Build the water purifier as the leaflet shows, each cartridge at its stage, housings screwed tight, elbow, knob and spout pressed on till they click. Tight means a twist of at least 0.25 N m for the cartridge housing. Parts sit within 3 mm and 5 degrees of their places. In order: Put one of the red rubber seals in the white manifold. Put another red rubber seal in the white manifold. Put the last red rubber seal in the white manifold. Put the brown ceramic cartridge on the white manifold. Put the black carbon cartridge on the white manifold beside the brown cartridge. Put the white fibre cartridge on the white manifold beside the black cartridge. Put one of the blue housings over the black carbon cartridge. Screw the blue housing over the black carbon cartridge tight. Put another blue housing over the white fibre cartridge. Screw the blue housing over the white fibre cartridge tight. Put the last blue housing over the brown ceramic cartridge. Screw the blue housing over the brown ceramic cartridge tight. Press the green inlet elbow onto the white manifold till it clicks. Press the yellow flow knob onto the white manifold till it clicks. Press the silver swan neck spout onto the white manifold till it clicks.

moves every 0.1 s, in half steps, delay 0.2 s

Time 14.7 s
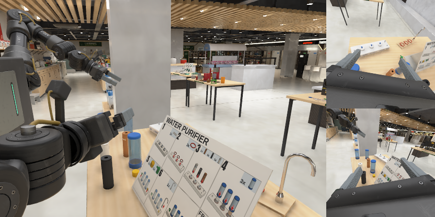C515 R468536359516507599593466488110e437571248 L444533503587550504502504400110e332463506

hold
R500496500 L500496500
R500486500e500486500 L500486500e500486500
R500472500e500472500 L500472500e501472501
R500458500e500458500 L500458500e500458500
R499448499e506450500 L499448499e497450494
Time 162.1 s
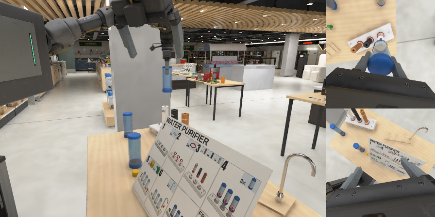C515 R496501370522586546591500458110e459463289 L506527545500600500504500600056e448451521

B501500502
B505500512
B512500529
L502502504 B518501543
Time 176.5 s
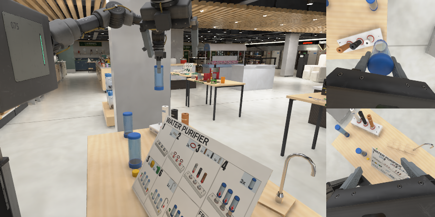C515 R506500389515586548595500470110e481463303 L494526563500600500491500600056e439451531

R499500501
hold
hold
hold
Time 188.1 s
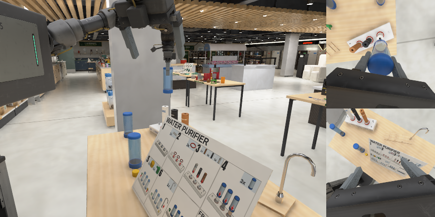C515 R497501373521587545591500458110e459463289 L507528547500600499504501600056e448451520

hold
hold
hold
B502500504
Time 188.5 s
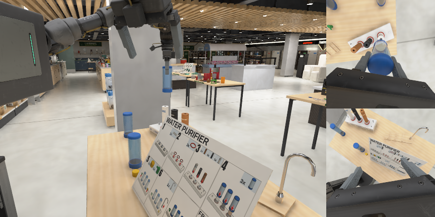C515 R496501371521586546591500458110e459464289 L507527545500600500504500600056e448451520

B507500517
B514500535
R505502507 L502504507 B519501546
B518501543
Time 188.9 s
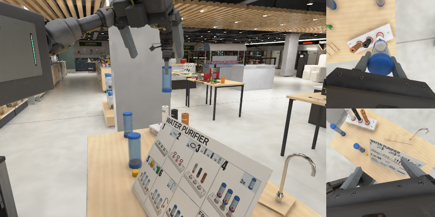C515 R497501373521586546591500459110e462464290 L505527547500600500503500600056e447451522

B512500529
hold
R490494484 L493486484
hold
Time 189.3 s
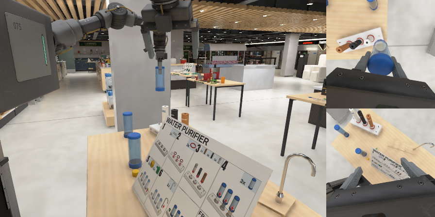C515 R508502391515587548595500470110e481464303 L495529566500600499491501600056e439451531

hold
R504502504 L504504504
hold
hold
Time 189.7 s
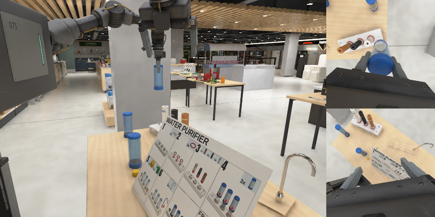C515 R506501388515586548595500470110e480464303 L493526563500600500491500600056e439450531

hold
hold
hold
B499500499
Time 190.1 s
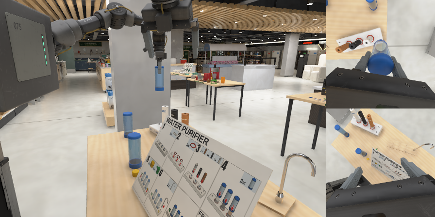C515 R507501390515587548595500470110e481464303 L494528565500600499491501600056e439451531

B495500489
B488500472
L499496496 B483501457
R490496487 B482501454
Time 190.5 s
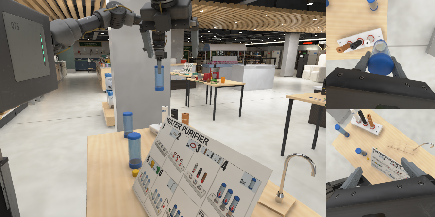C515 R506501389515586548595500469110e479464302 L495528563500600500492500600056e439450530

B485501464
R501500496
R507502511 L503506510
hold
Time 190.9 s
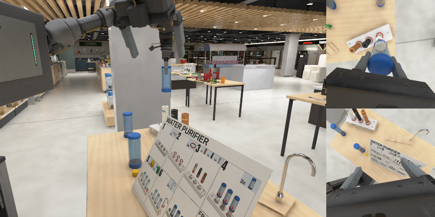C515 R495501371521586546591500458110e460464289 L506526545500600500504500600056e448451520

R506502512
hold
hold
hold
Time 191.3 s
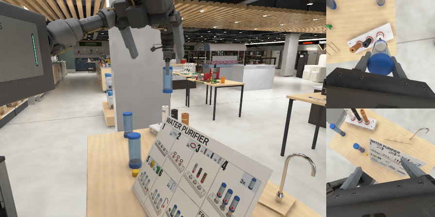C515 R497501373521587545591500458110e459464289 L507528547500600499504501600056e447451520

hold
hold
hold
hold
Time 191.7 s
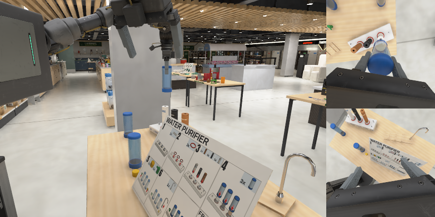C515 R495501371521586546591500458110e459463289 L506527545500600500504500600056e447450520

B503500506
B509500521
L500498500 B516501537
R506502508 L504506508 B519501545
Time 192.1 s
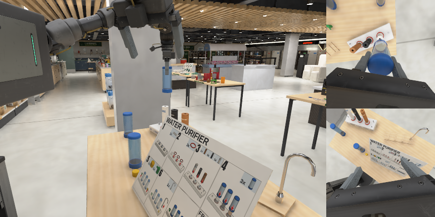C515 R496501372521586546591500458110e460464290 L506527547500600500504500600056e447451521

B517501539
B510500521
hold
L492484483
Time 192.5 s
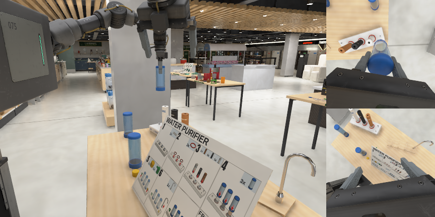C515 R506501389515587548595500469110e479463302 L495528564500600499492501600056e439451530

hold
R499500496
hold
hold
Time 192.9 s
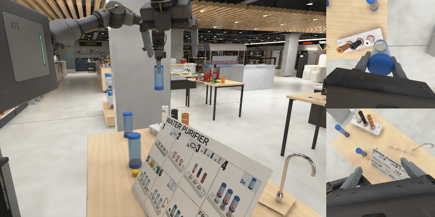C515 R506500389515586548595500470110e481463303 L494526563500600500491500600056e439450531

hold
hold
hold
hold
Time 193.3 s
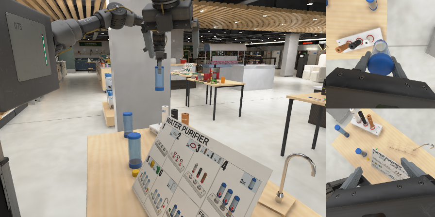C515 R507501391515587548595500470110e481464303 L494528565500600499491501600056e439451531

B499500498
B494500486
B487500468
L499494493 B481501455
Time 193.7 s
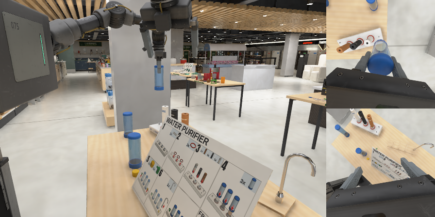C515 R506501389515586548595500470110e480463303 L494527563500600500491500600056e439450531

R490496485 B482501456
B487500470
L499500502
R510504516 L504510514
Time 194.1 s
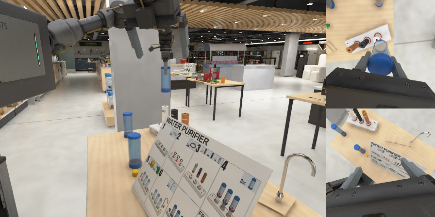C515 R498501374520586546591500460110e463463291 L505527548500600500502500600056e447451521

hold
hold
hold
hold
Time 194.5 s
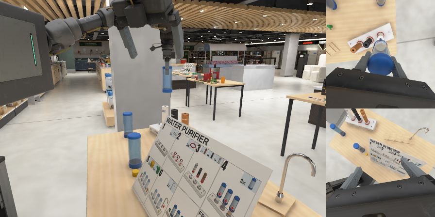C515 R497501373521586546591500458110e459464289 L507528547500600499504501600056e447450520

hold
hold
hold
hold
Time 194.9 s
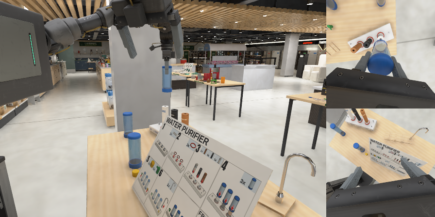C515 R496501371521586546591500458110e459464289 L506526545500600500504500600056e447450520

hold
B504500508
B510500524
L500500503 B517501541
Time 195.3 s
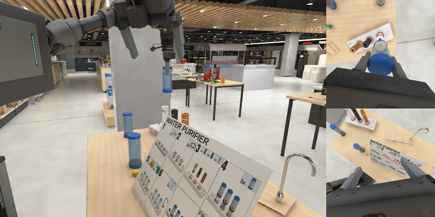C515 R496501372521586546591500458110e459464289 L506528547500600499504501600056e447451520

R507502511 B519501546
R506502514 L503508511 B516501538
B508500520
R493496490
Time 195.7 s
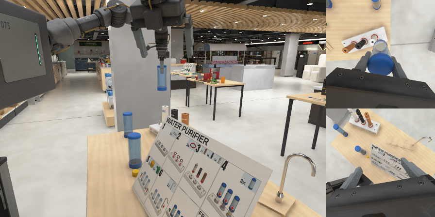C515 R504501384517586548594500467110e475464299 L497527559500600500494500600056e441450528

L492484483
R492496483
hold
hold
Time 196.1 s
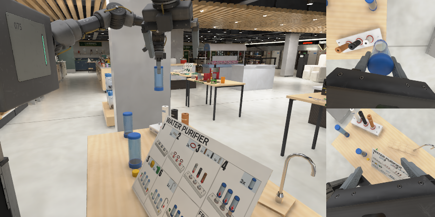C515 R506501391515586548596500470110e481463304 L493527565500600499491501600056e438450531

hold
hold
hold
hold
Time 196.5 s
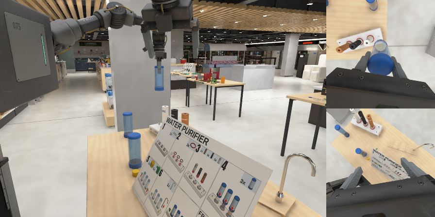C515 R507501391515586548595500470110e481464303 L494528564500600499491501600056e439450531

hold
B498500496
B493500483
B486500466
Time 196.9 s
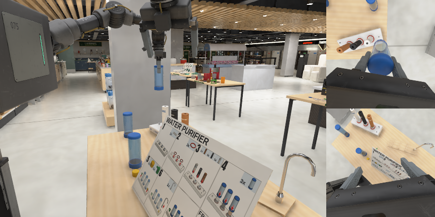C515 R506501389515586548595500470110e481464303 L494527563500600500491500600056e439450531

L497492492 B481501455
R491496486 B482501457
B489500472
L500502503
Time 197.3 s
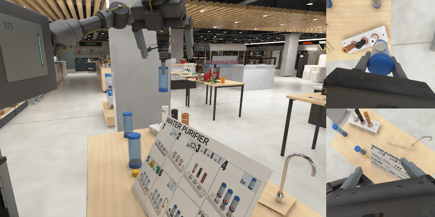C515 R501501380519587546593500463110e467464294 L502528554500600499499501600056e444451524

R510504516 L506512515
hold
hold
hold
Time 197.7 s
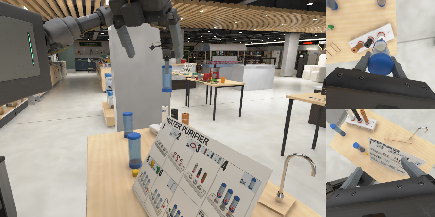C515 R496501370522586546591500458110e459464288 L506527545500600500504500600056e448450520

hold
hold
hold
hold
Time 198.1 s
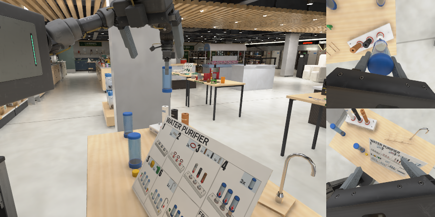C515 R496501372521586546591500458110e459463289 L506527546500600500504500600056e447450520

hold
B501500501
B505500511
B511500528
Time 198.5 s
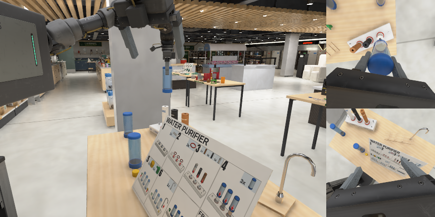C515 R497501372521586546591500458110e459464289 L506528547500600499504501600056e447450520

L502502504 B517501543
R508502512 L504508511 B519501546
R505502513 B515501535
hold
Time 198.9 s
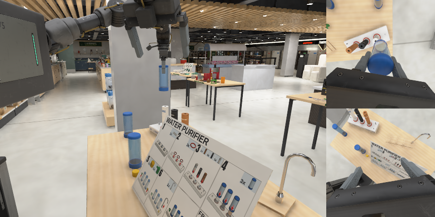C515 R501501380518586548593500464110e471464296 L499526554500600500497500600056e443450526

R490496487 L496488487
hold
L496488487
hold
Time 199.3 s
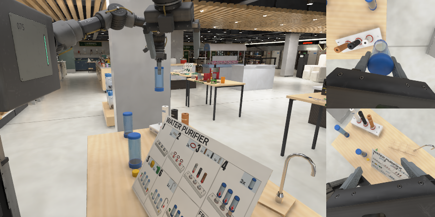C515 R507501392515587547596500470110e481463304 L494529566500600499491501600056e439451531

hold
hold
hold
hold
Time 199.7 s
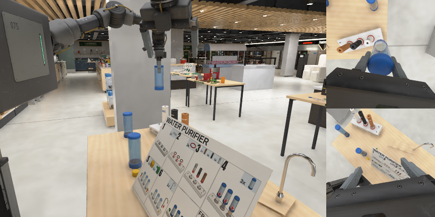C515 R507501390515586548595500470110e481464303 L494527564500600500491500600056e439450531

hold
hold
B497500494
B491500479
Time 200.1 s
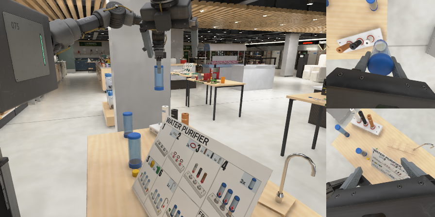C515 R506501389515586548595500470110e481464303 L494527563500600500491500600056e439450531

L499498499 B484501463
R491496489 L496492490 B481501455
B484501462
B490500478
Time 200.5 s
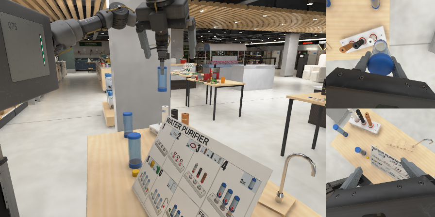C515 R503501383518587547594500465110e471464296 L501529557500600499497501600056e443451526

L502504507
R511504519
L505510514
hold
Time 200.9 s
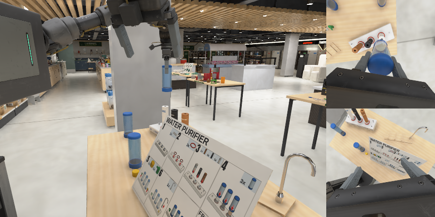C515 R494501369522586546591500458110e458464288 L506526544500600501504499600056e448450520

hold
hold
hold
hold
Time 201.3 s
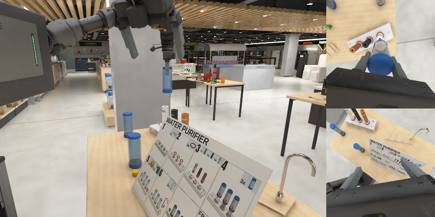C515 R496501372521586546591500458110e459463289 L506528546500600499504501600056e447451520

hold
hold
B501500502
B506500514
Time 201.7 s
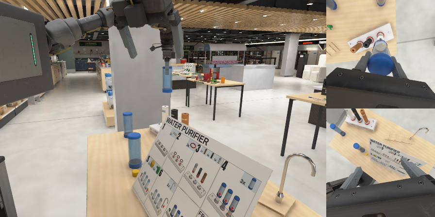C515 R496501372521586546591500458110e459464289 L506528546500600500504500600056e447451520

B513500531
R505502507 L502502507 B518501543
B518501543
L500506508 B514500532
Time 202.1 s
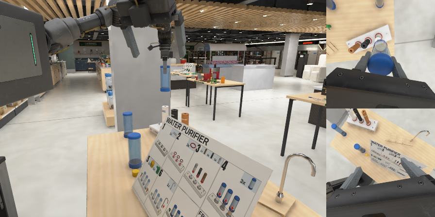C515 R498500376520586547592500462110e466464293 L502526550500600500500500600056e445450524

L497498497
R490494484 L494488486
R489494480
hold
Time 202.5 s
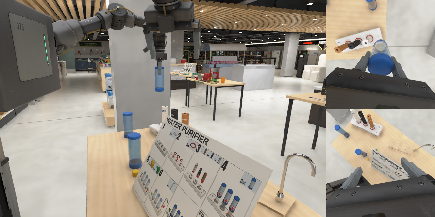C515 R508502393515587547596500470110e481464304 L494529566500600499491501600056e438451531

hold
hold
hold
hold
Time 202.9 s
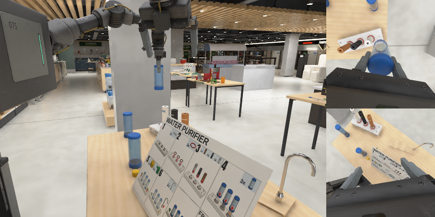C515 R506501389515586548595500470110e480464303 L494526563500600500491500600056e439450531

hold
hold
hold
B497500493
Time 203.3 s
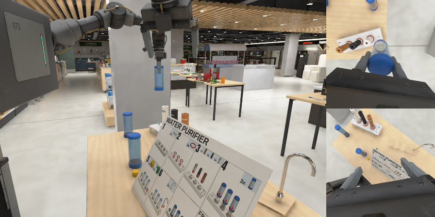C515 R506501390515586548595500470110e481464303 L494527564500600500491500600056e439451531

B491500478
B484501461
R491496489 L496492490 B481501454
B484501460
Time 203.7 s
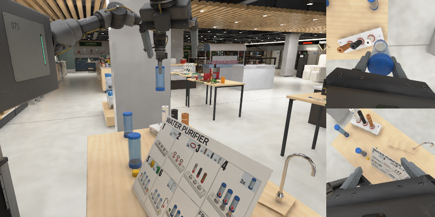C515 R505501387516587547595500468110e477464300 L497528562500600499493501600056e440451529

B491500477
hold
R512504517 L506510515
hold
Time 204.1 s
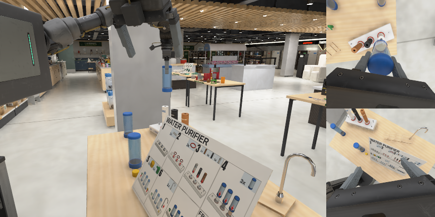C515 R494500369522586546590500457110e458463288 L506526543500600501505499600056e448451519

hold
hold
hold
R498500496
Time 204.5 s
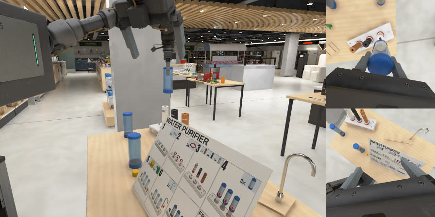C515 R497501373521587545591500458110e459463289 L507528547500600499504501600056e448451520

hold
hold
L500502503
L497496498 B501500502
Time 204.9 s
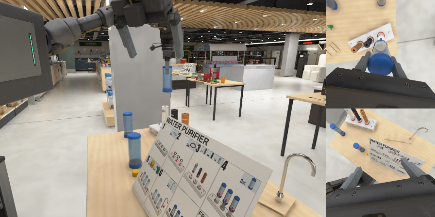C515 R496501371521586546591500458110e459464289 L507527545500600500504500600056e448450520

B506500514
L500496497 B513500531
R505502507 L503504505 B518501544
L504508511 B518501544
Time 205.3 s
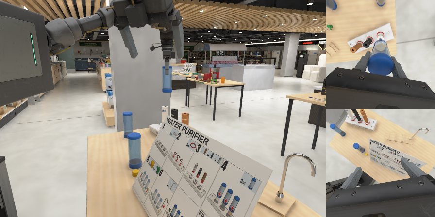C515 R497501372521586546591500459110e461464290 L505527547500600500503500600056e447450521

L500506508 B513500533
B506500513
R489494486 L494488486
L495484483
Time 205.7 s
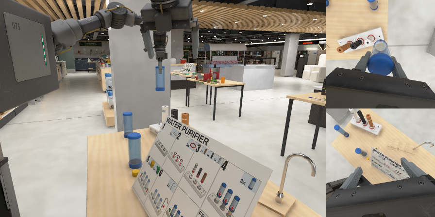C515 R508502391515587548595500470110e480464303 L495529565500600499491501600056e439450531

hold
hold
hold
hold
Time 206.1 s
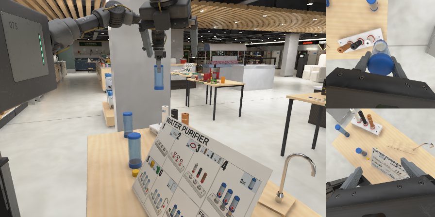C515 R506501388516586548595500470110e481463303 L494526562500600500491500600056e439450530

hold
hold
hold
hold
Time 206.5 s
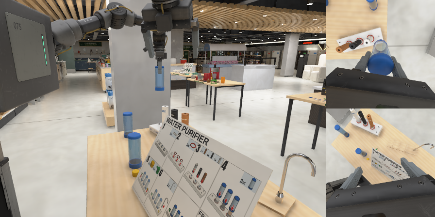C515 R507501390515587548595500470110e481464303 L495528564500600499491501600056e439450531

B497500493
B490500477
L500498497 B483501460
R491496489 B481501453
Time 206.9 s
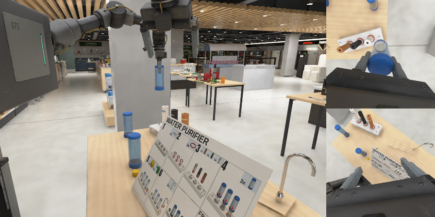C515 R506501389515586548595500469110e480463302 L495527563500600500492500600056e440450530

B484501461
B491500480
hold
R509504517 L505512516
